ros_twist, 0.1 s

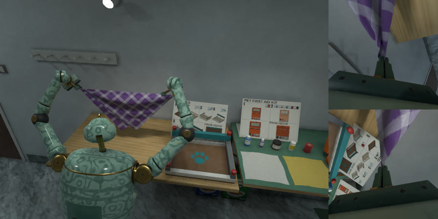R 632 -357 1231, 76 0 -65, 46 71 53, 2. L 631 350 1227, 75 0 -66, -47 70 -54, 2. Base. Camera -599 -469 1834, 85 14 -51, 16 -99 0

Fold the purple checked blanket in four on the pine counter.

right_twist: {linear: {x: 0.000, y: 0.000, z: 0.000}, angular: {x: 0.00, y: 0.00, z: 0.00}}
right_gripper: {position: 0.000}
left_twist: {linear: {x: 0.000, y: 0.000, z: 0.000}, angular: {x: 0.00, y: 0.00, z: 0.00}}
left_gripper: {position: 0.000}
cmd_vel: {linear: {x: 0.000, y: 0.000}, angular: {z: 0.00}}
